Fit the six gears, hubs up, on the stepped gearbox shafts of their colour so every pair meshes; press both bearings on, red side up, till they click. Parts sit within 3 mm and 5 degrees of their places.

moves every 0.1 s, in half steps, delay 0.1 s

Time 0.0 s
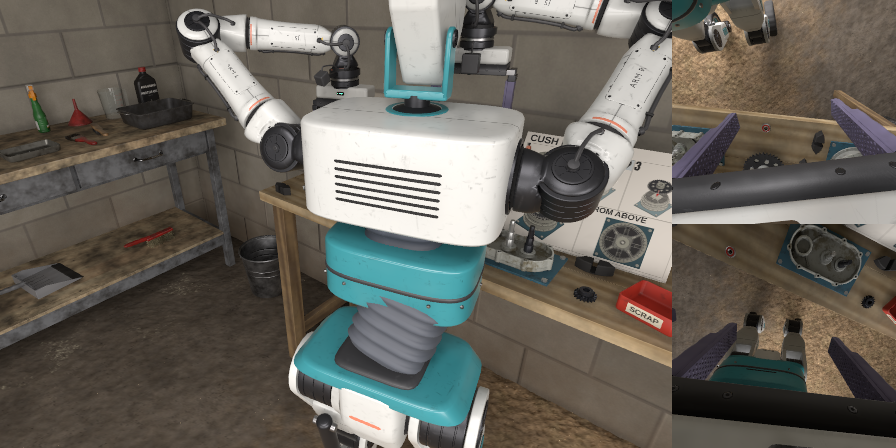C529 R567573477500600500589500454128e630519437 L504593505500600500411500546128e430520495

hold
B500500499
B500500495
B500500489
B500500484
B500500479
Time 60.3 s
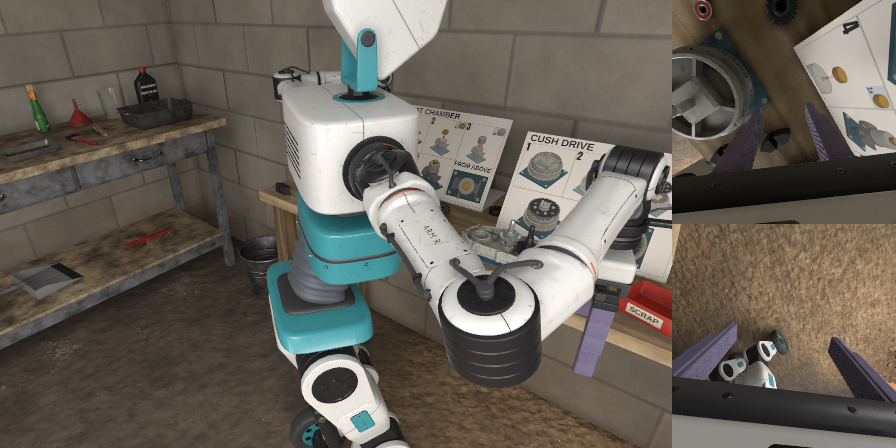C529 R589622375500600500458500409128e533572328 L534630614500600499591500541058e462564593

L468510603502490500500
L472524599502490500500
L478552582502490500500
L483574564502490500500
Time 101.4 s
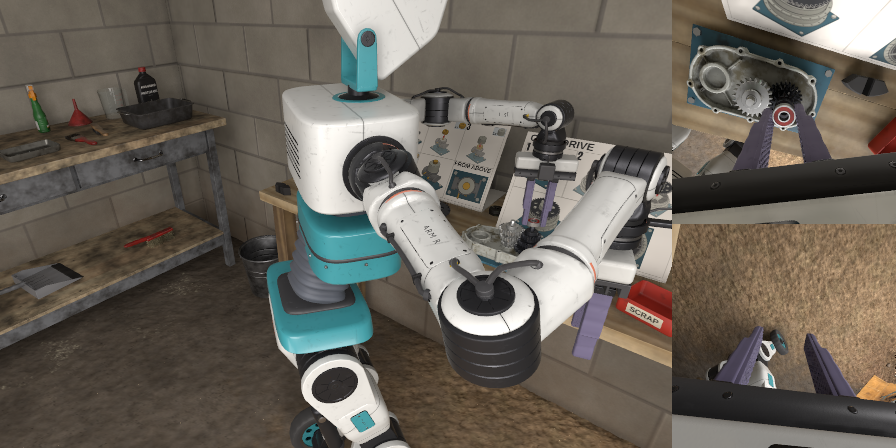C529 R589622375500600500459500409058e533572328 L619635491500600500596500471030e565573542

L500510502500470500500
L500508500500462500500
L500506500500462500500
L500506500500464500500
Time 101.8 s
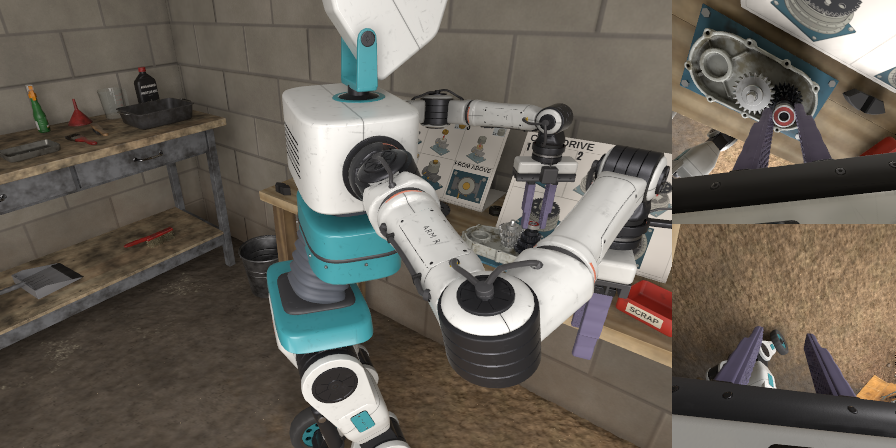C529 R589622375500600500459500409058e533572328 L619636491500600500600500493030e565574542

L500504502500466500500
L498502502500478500500
hold
hold
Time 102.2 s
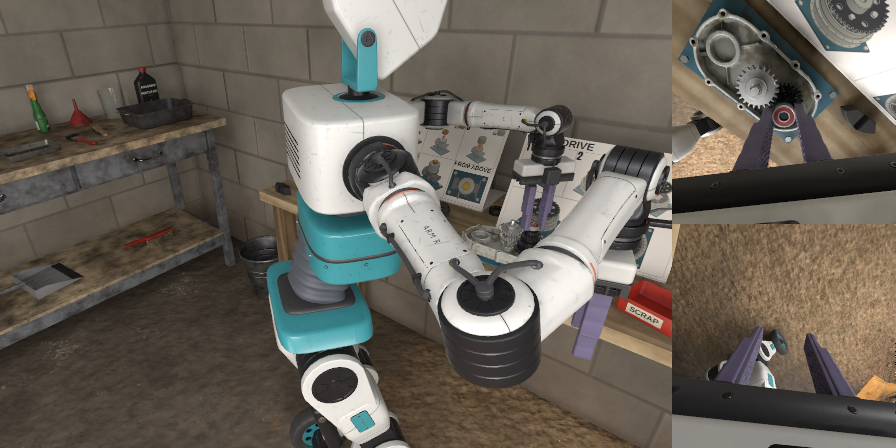C529 R589622375500600500459500409058e533572328 L619637491500600500599500513030e565575543

L500504500
L500508500500500500512
L500508500
hold
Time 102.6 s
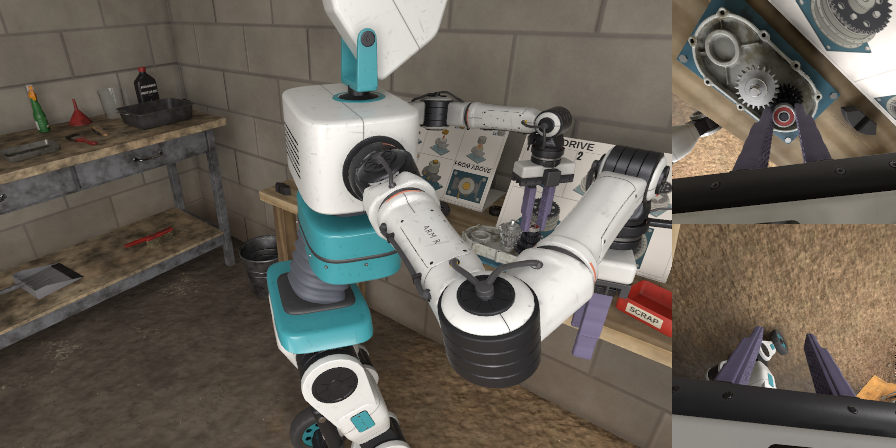C529 R589622375500600500459500409058e533572328 L619638491500600500599500513030e565576543

hold
hold
hold
L500496500
L500486500
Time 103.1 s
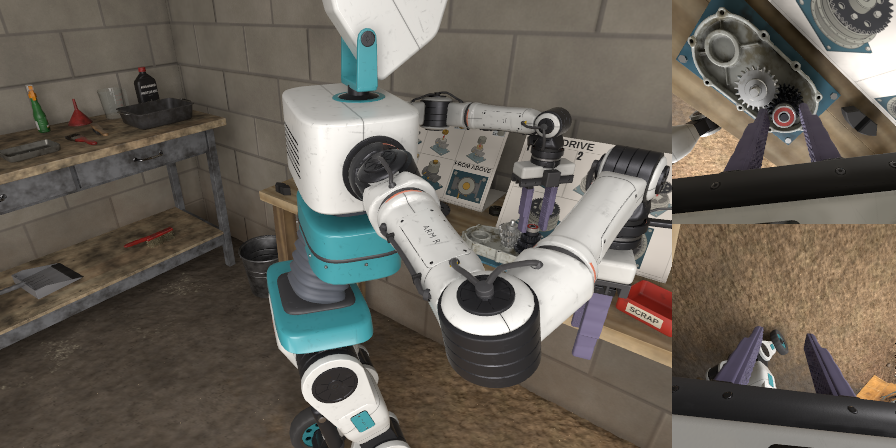C529 R589622375500600500459500409058e533572328 L619638491500600500599500513042e565576543

L500476500
L500482500
hold
hold
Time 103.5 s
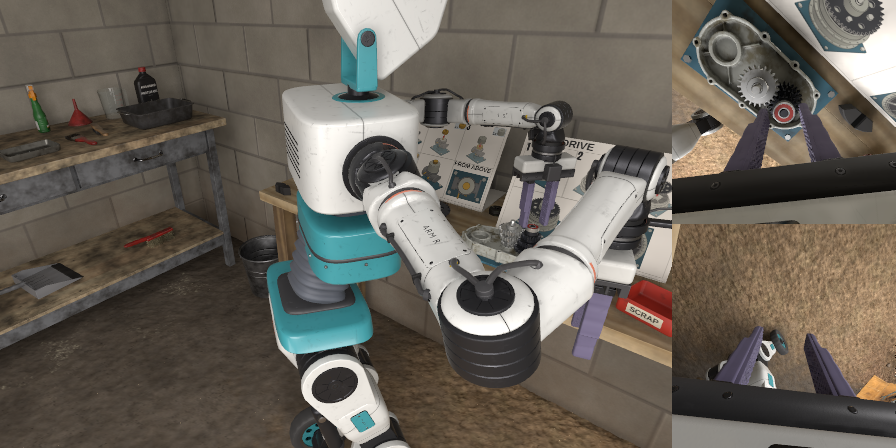C529 R589622375500600500459500409058e533572328 L619635491500600500599500513042e565574543

L500500500500500500473
hold
hold
hold
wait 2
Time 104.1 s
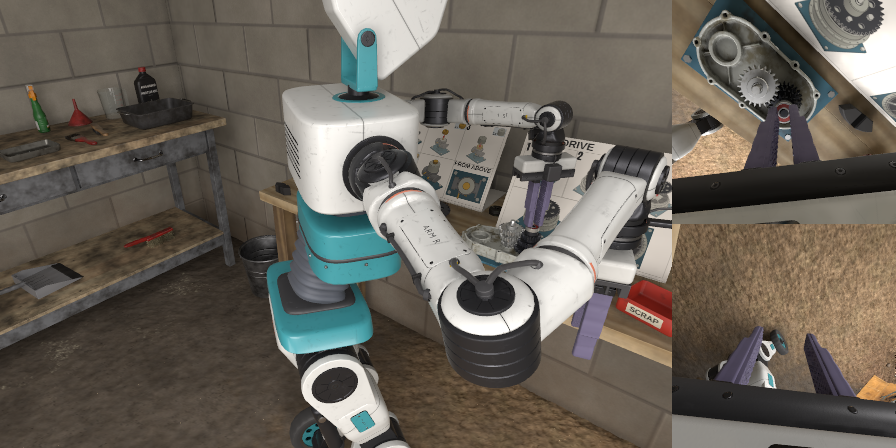C529 R589622375500600500459500409058e533572328 L619635491500600500599500513015e565574543

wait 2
L500506500
L500514500
L500516500
L500518500
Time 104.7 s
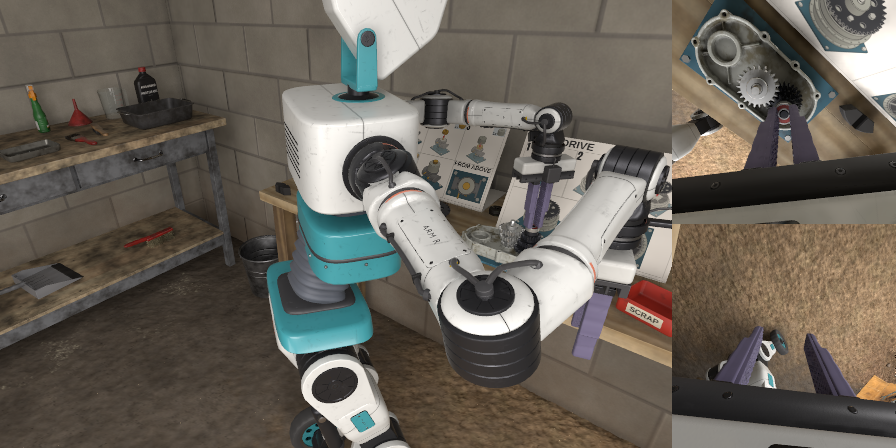C529 R588622375500600500459500409058e533572328 L619636491500600500599500513015e565575543

L500524500
L500530500
hold
hold
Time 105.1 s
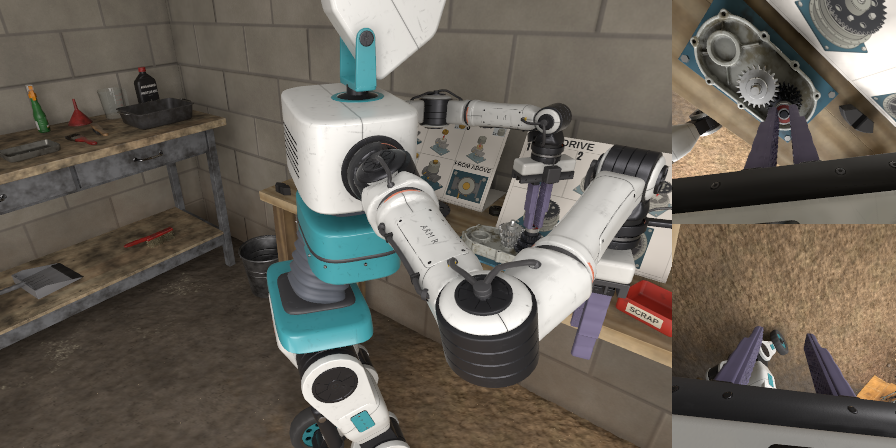C529 R588622375500600500459500409058e533572328 L619636491501600500599499513015e565575543

L494502506500502502500
L484476514500504502500
L463462533500510500500
L441464549500516500500
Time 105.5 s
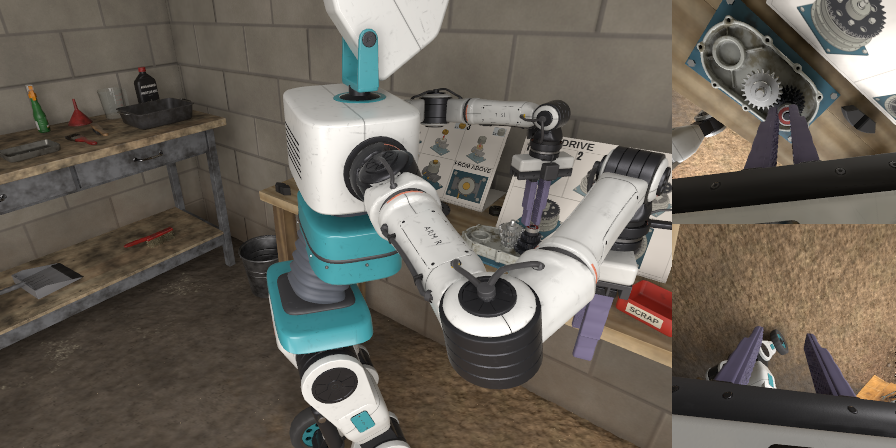C529 R589622375500600500459500409058e533572328 L616633493500600500599500511015e564574545

L433484559500518500500
L431498559500518500500
L433514557500518502500
L437528553500518502500
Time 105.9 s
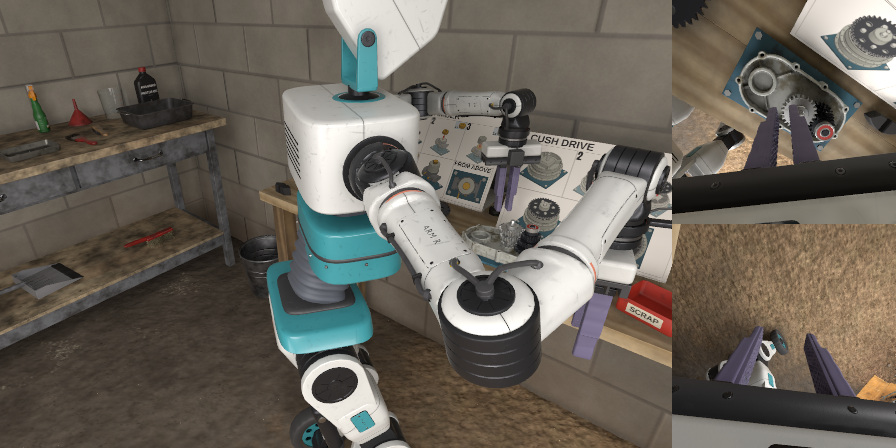C529 R589622375500600500459500409058e533572328 L602630505501600500600499497015e556573562

L455540539500514502500
L474540522500510502500
L488526510
L496508502
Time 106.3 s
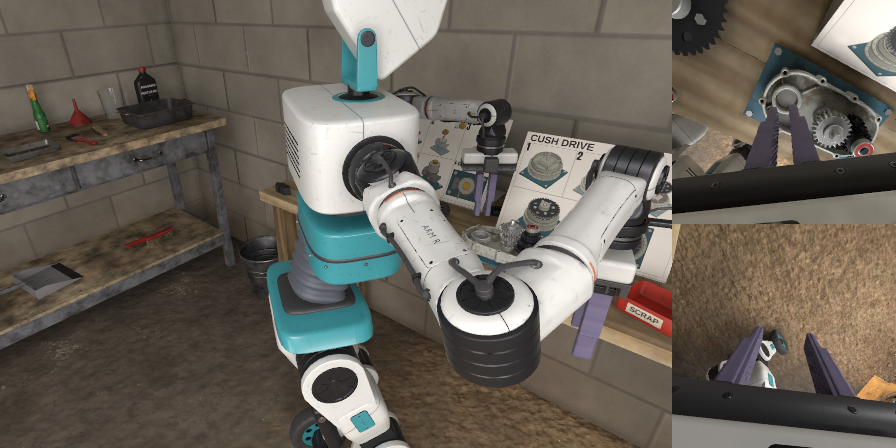C529 R589622375500600500459500409058e533572328 L593638513500600500599499488015e548578572

hold
hold
B499500500
B490500500
B476500500
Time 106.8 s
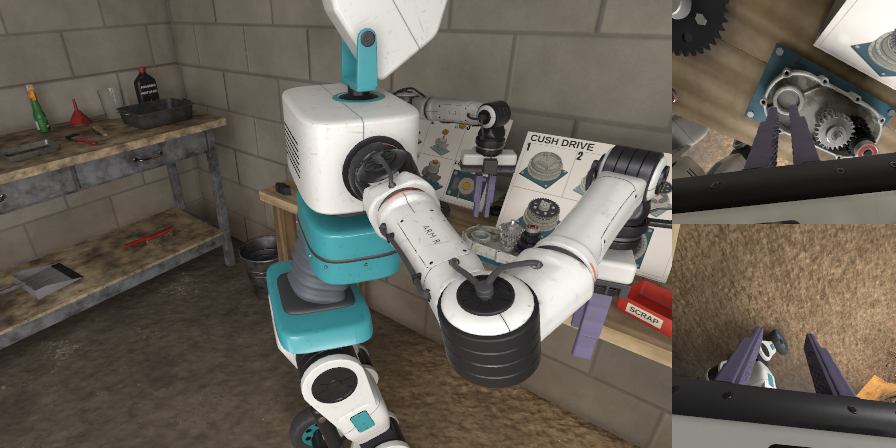C529 R588622375499600500459500409058e532572327 L592639512500600500599500488015e546578572

L496498500 B464500500
B461500500
B469500500
B485500500
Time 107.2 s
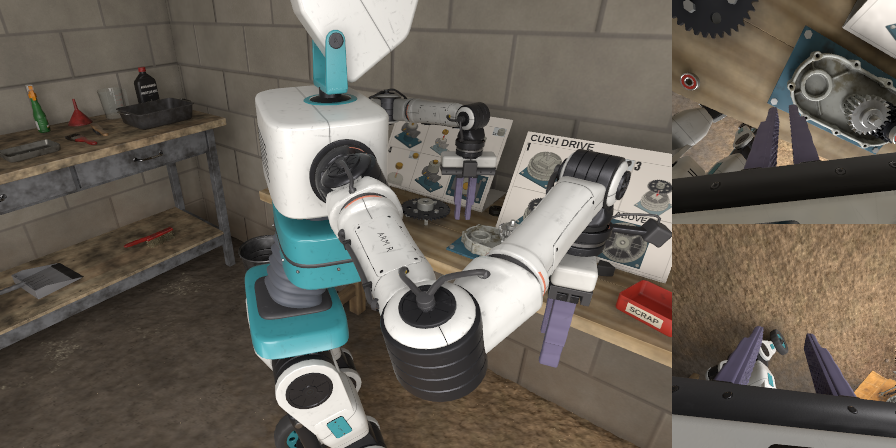C529 R573622371500600500459500409058e520572324 L578638509500600500599500488015e535578569

hold
hold
hold
hold
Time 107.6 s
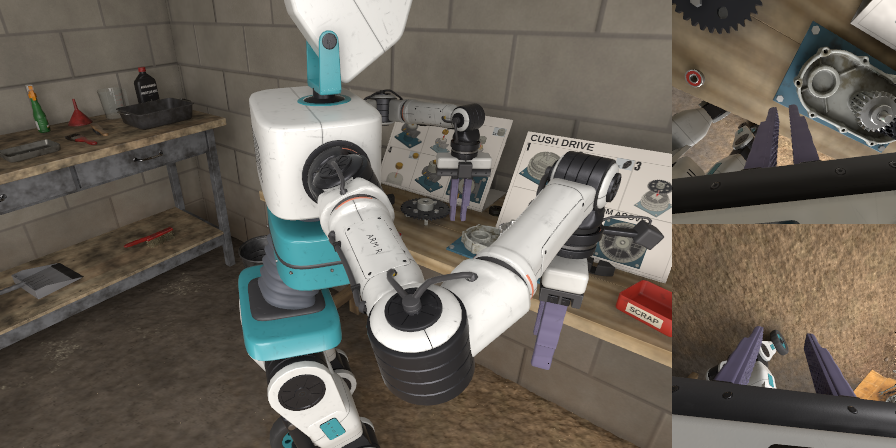C529 R572622371500600500459500409058e517572324 L577639509500600500599500488015e531578568

hold
hold
L474500514500508500540
L445500529500518500540
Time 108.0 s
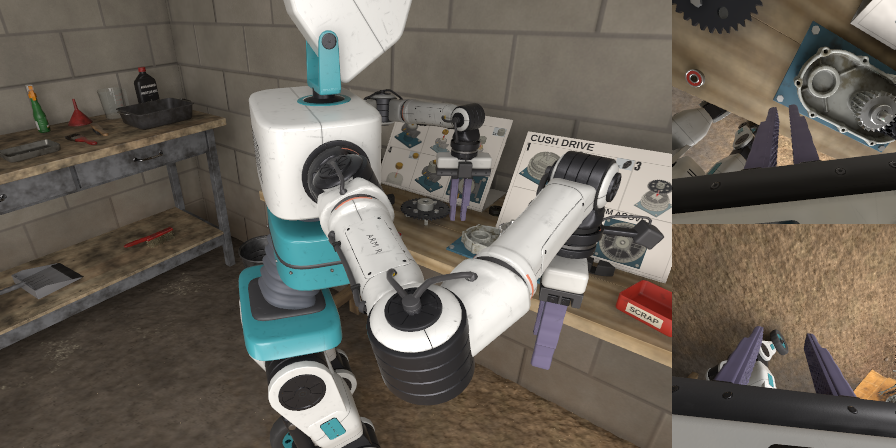C529 R572622371500600500459500409058e517572324 L576638509500600500599500487015e531578568

L427500537500522500540
L421502541500526500540
L419510541500526500540
L417518542500526502520
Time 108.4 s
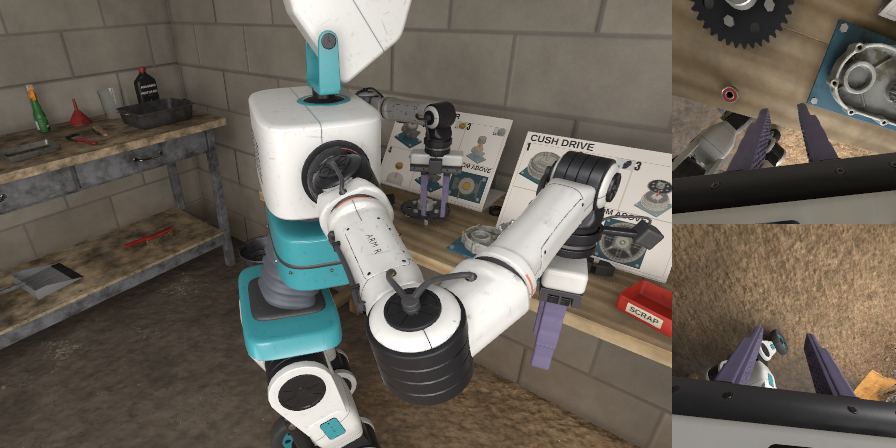C529 R572622371500600500459500409058e517572324 L558639519501600500595499467057e516579581

L421532541500526502500
L429540537500526502500
L441538529500522502500
L456528521500516502500
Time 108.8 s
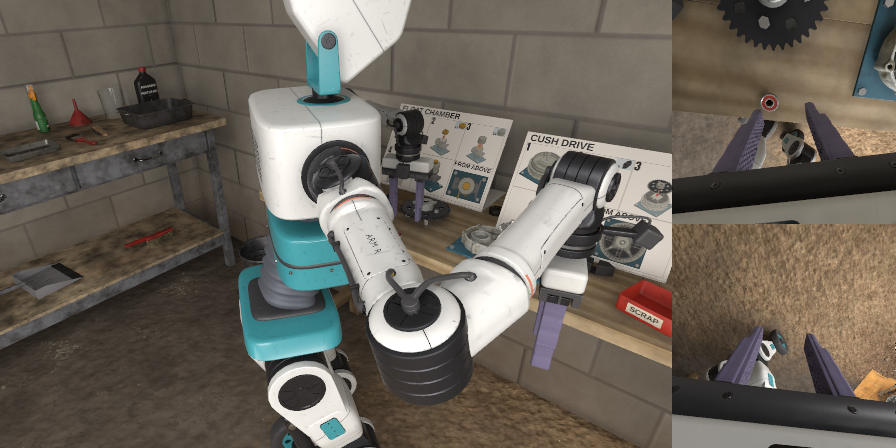C529 R572622371500600500459500409058e517572324 L543646526501600499588499452058e503580588

L476514512502508502500
hold
hold
L500500500500500500500
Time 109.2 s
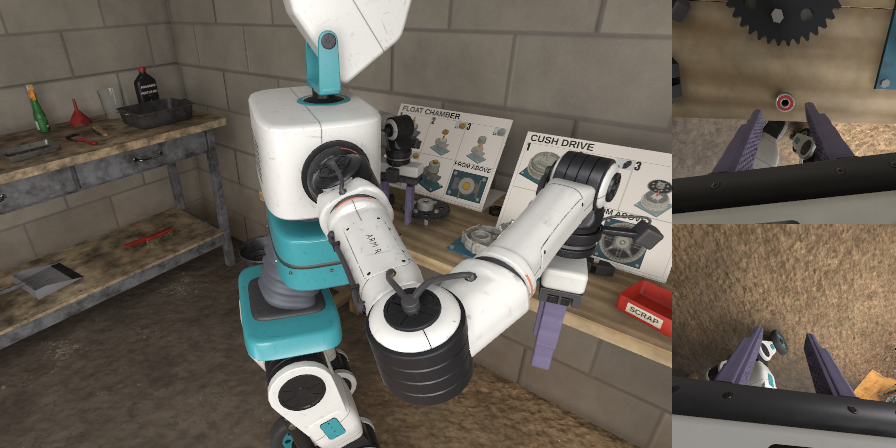C529 R572622371500600500459500409058e517572324 L539649528500600500585500447058e496580590

hold
L500506500500500500488
L504534500
L504562500
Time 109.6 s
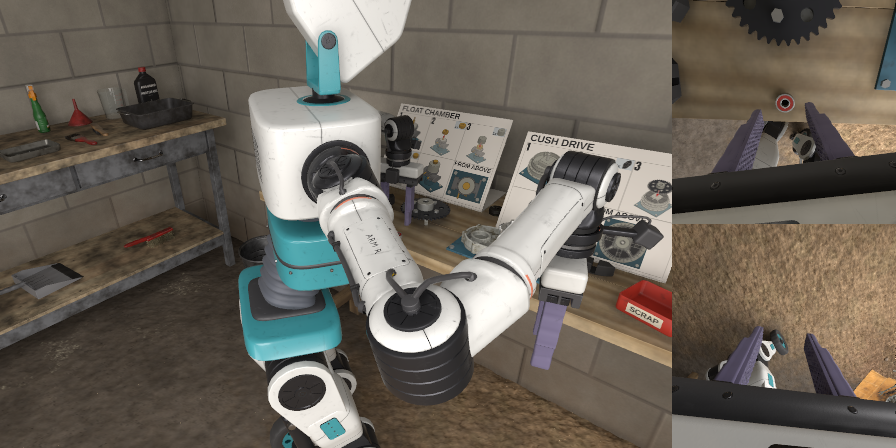C529 R572622371500600500459500409058e517572324 L539650528500600500585500447058e496581590

L504558500
L502540500
L500522500
L500512500
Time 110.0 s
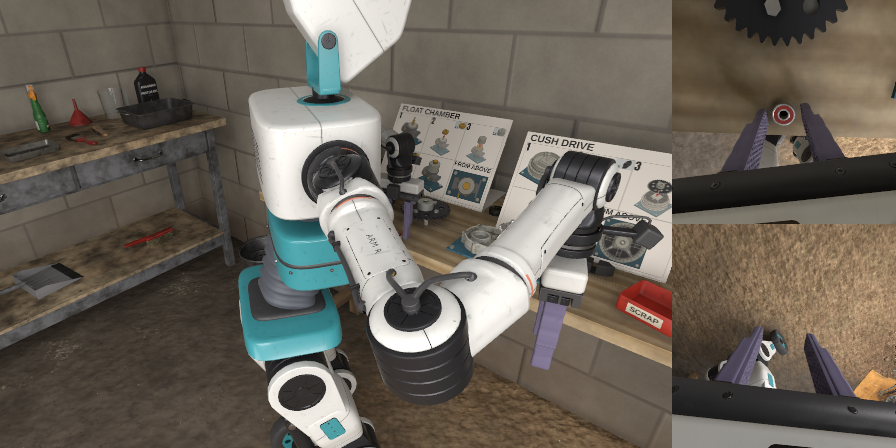C529 R572622371500600500459500409058e517572324 L540661528500600500585500447046e497585589

L500504500
hold
L500500500500500500460
L500500500500500500460
L500500500500500500460
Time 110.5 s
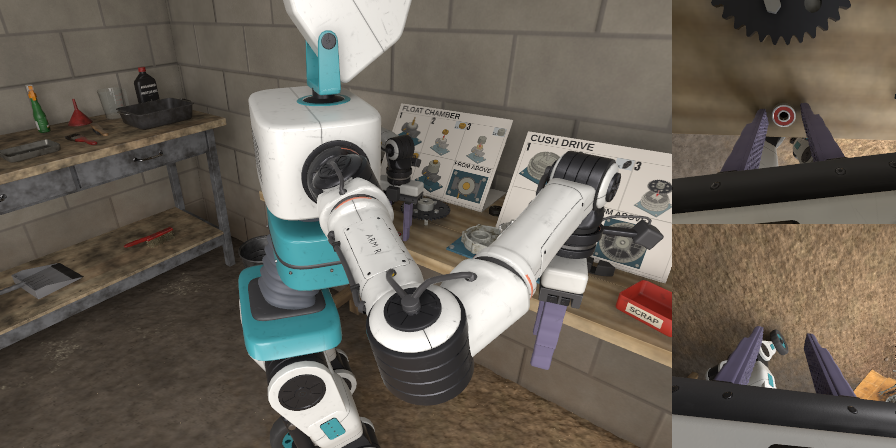C529 R572622371500600500459500409058e517572324 L539662528500600500585500447046e496586589

hold
L500500500500500500464
hold
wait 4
L510466496e512484500
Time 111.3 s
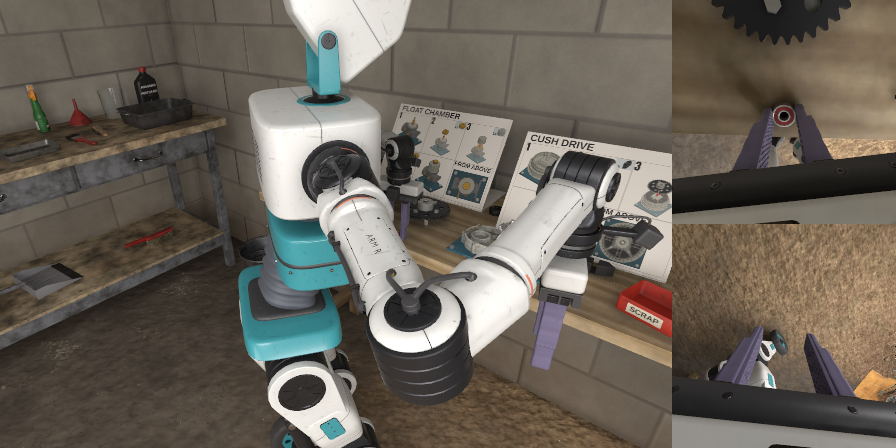C529 R572622371500600500459500409058e517572324 L539662528500600500585500447030e496586589

L526434490500498500500e528472497
L550428479500494500500
L571434471500490500500
L585440464500490500500
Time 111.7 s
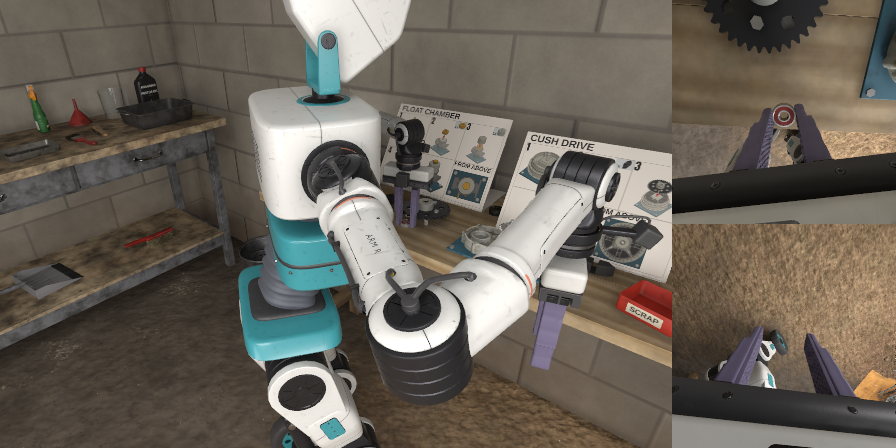C529 R572622371500600500459500409058e517572324 L547649525500600500586500450030e503582588

L589444462500490500500
L591452462500490500500
L593458460500490498500
L595464460500490498500
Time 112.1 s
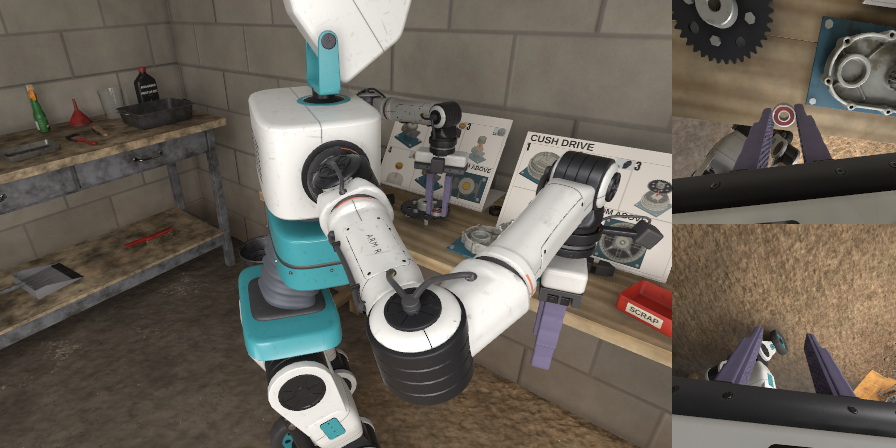C529 R572622371500600500459500409058e517572324 L570637515499600500590501457030e525578575

L597468460500490498500
L599474460500490498500
L601478460500490498500
L603488460500492496500
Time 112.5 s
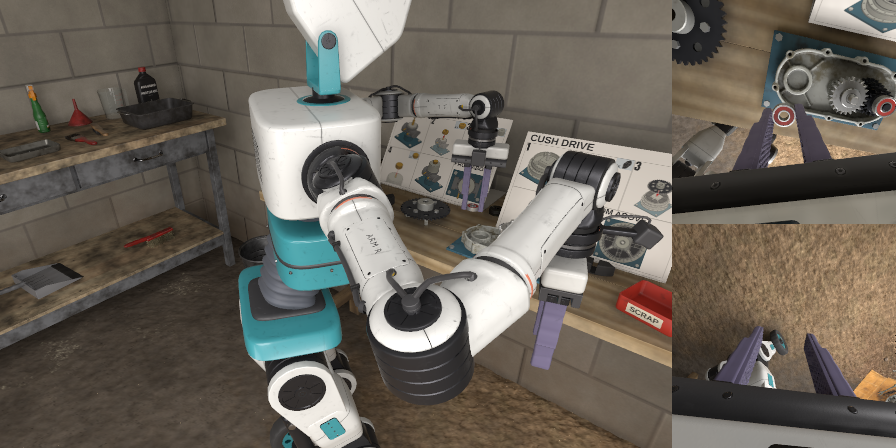C529 R572622371500600500459500409058e517572324 L588631508498600500593501464030e536575563

L599500460500492496500
L579516469500492496500
L556526479502494496500
L530522491
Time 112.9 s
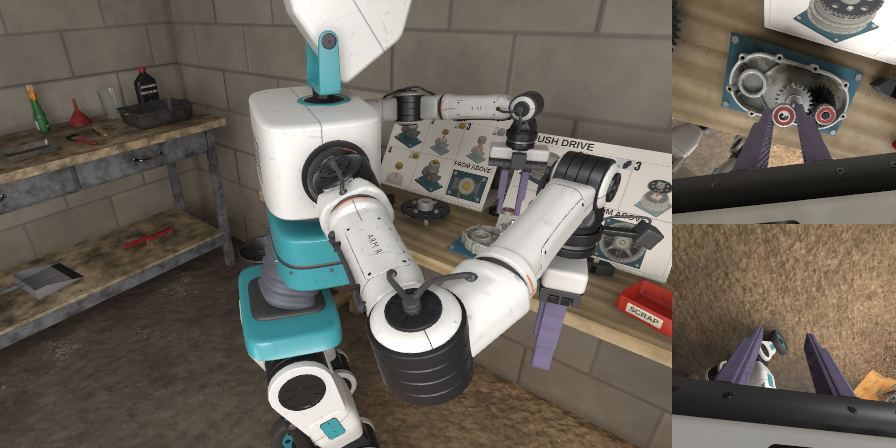C529 R572622371500600500459500409058e517572324 L607632499499600499595501469030e546572544

hold
L502502502
hold
hold
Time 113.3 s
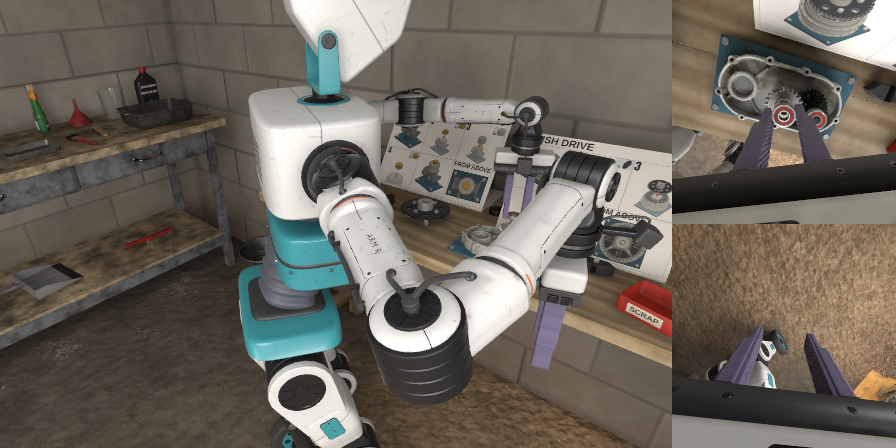C529 R572622371500600500459500409058e517572324 L610634499500600500595500470030e547573541

L500504500
L500508500500496500500
L500510500500484500500
L500512500500470500500
L500510500500462500500
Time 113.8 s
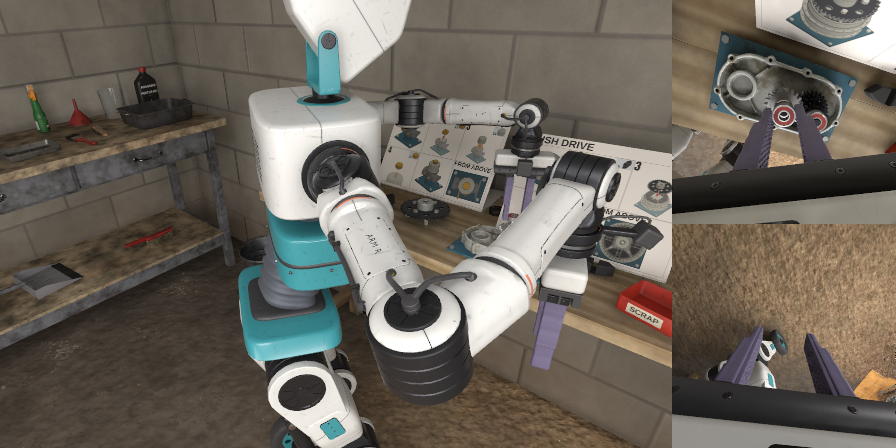C529 R572622371500600500459500409058e517572324 L610635499500600500597500475030e547574541

L500506500500462500500
L500504502500464500500
L500504502500466500500
L500502502500478500500
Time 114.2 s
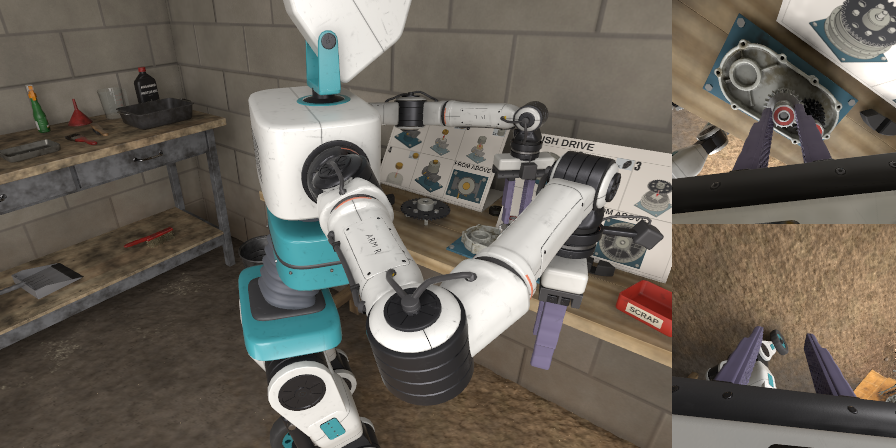C529 R572622371500600500459500409058e517572324 L610637499500600500600500506030e547575541

hold
hold
L500506500500500500500
L500510500500500500512
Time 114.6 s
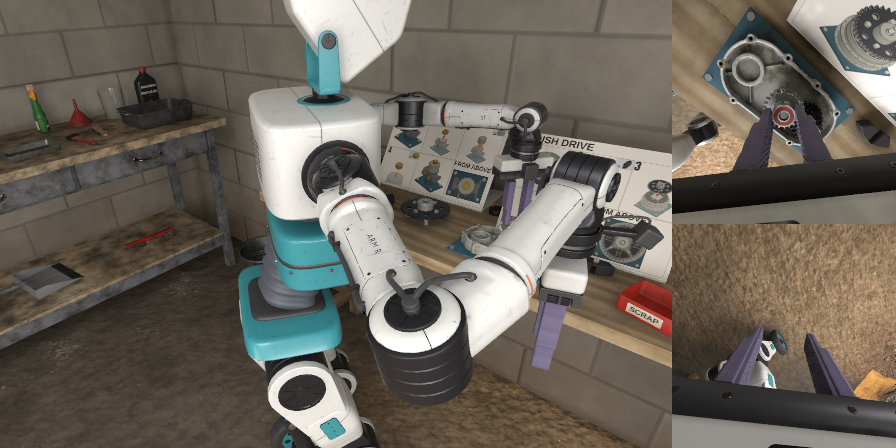C529 R572622371500600500459500409058e517572324 L610637499500600500599500513030e547575541

hold
hold
hold
hold
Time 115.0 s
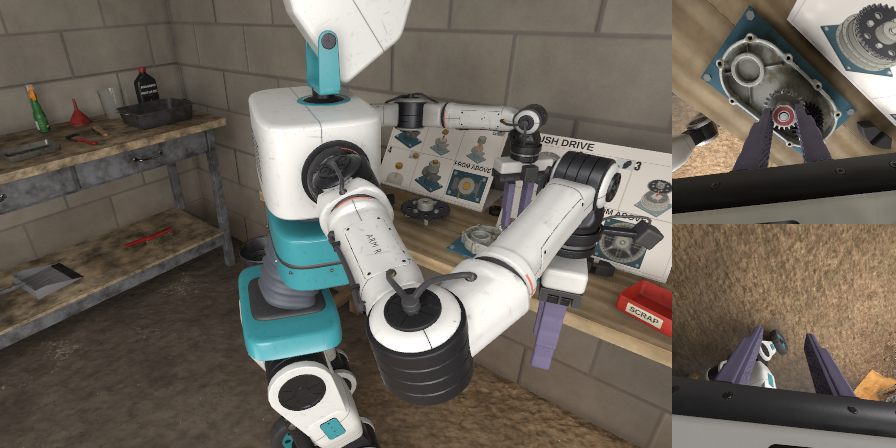C529 R572622371500600500459500409058e517572324 L610638499500600500599500513042e547576541

hold
L500498500
L500486500
L500476502500500500473
L500482500
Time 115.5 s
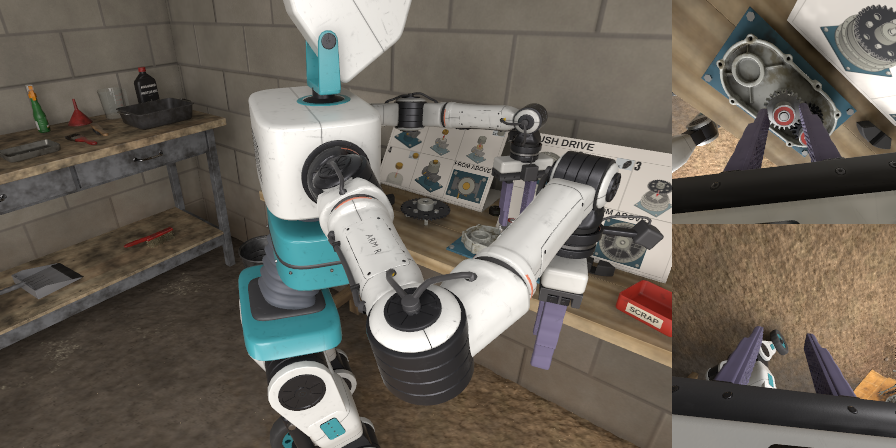C529 R572622371500600500459500409058e517572324 L610636499500600500599500513042e547574541

L500494500
hold
hold
hold
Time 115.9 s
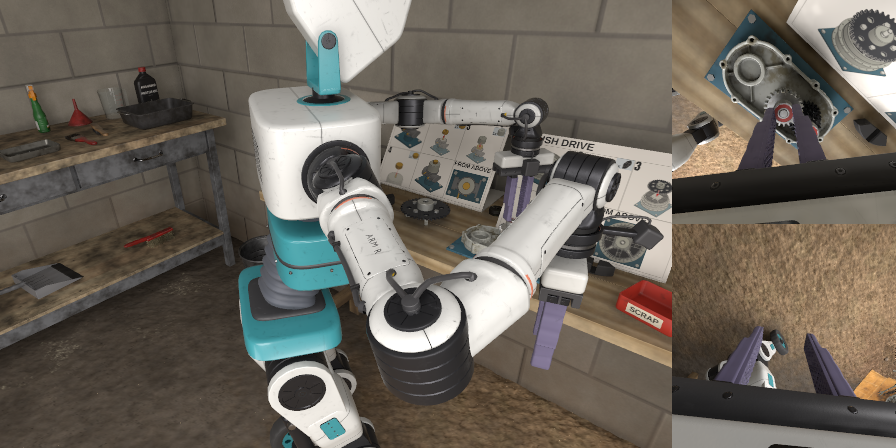C529 R572622371500600500459500409058e517572324 L610635499500600500599500513015e547574541

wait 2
L500506500
L500514500
L500518500
L500518500
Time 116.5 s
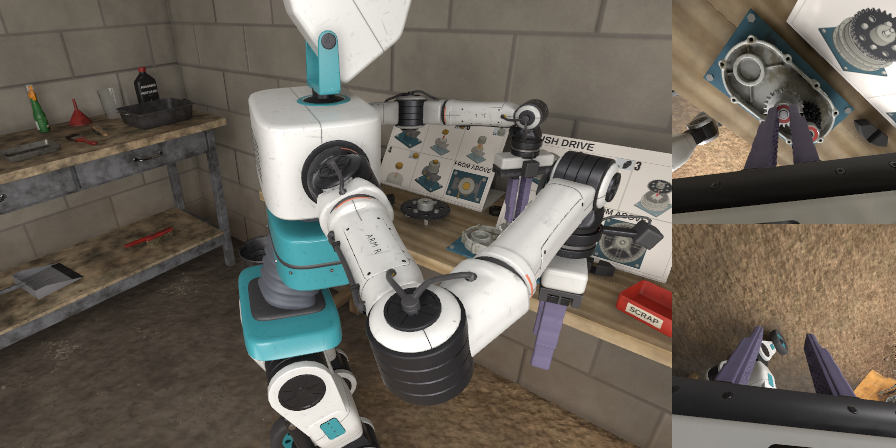C529 R572622371500600500459500409058e517572324 L610636499500600500599500513015e547574541

L500524500
L500530500
hold
hold
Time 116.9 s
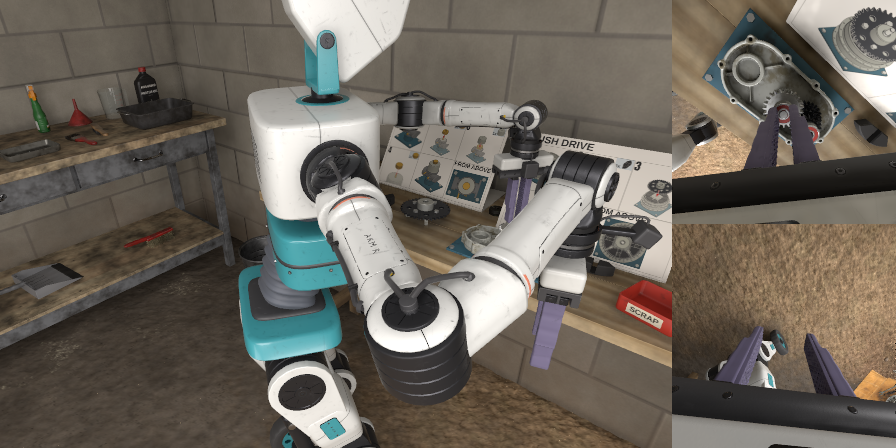C529 R571622371500600500459500409058e517572324 L610636499501600500599499513016e547575541

L496500502
L490468502
L482432502
L476414502500500498540
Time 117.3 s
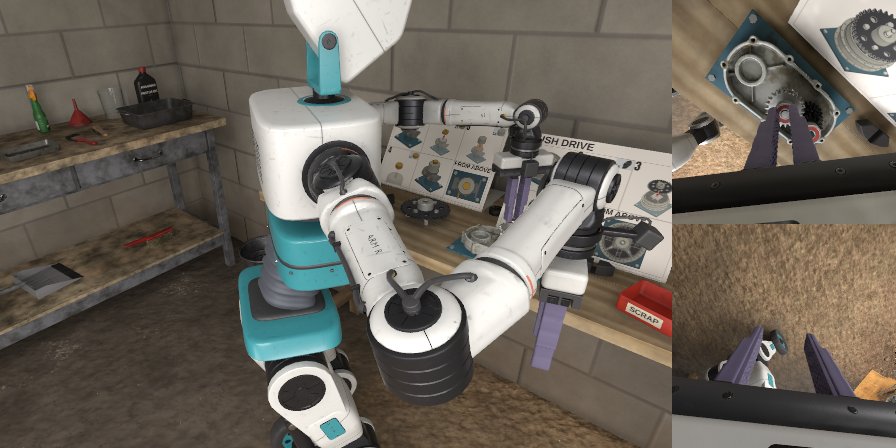C529 R572622371500600500459500409058e517572324 L609634499500600500599500513015e547574542

L476426504500500500540
L482448504500500502540
L488474502500500502540
L496492498500500500540
